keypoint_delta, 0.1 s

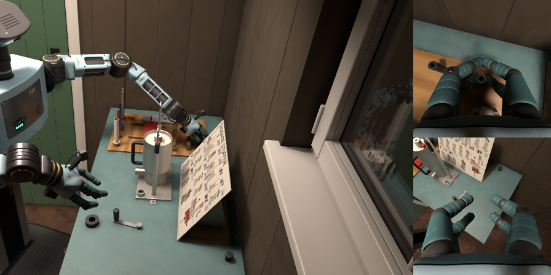R -199 723 737, 58 71 40, 57 0 -82, 28, tips 19 -22 131, 19 22 131, -19 22 131, -19 -23 131. L 121 1030 1487, 67 71 21, 30 0 -95, 0, tips 19 7 131, 19 -5 131, -19 -16 131, -19 13 131. Base. Camera 1870, 7 57 82, 99 -13 0

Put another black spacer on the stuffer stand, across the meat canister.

R500500500497500504502500496i500500500m500501500r500500500 L501478499t500499499i500503498m500506498r500494498 B500500500
